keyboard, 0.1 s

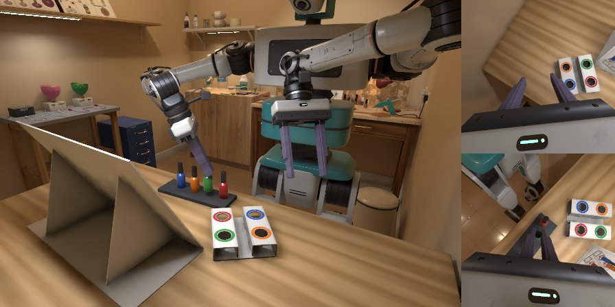R -65 319 712, 40 92 2, 5 0 -100, 15. L 174 259 566, 6 87 -48, -100 2 -9, 66. Camera 413, 0 35 94, 100 0 0

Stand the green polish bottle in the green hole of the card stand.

R> d4 r7 s18 e2 x15
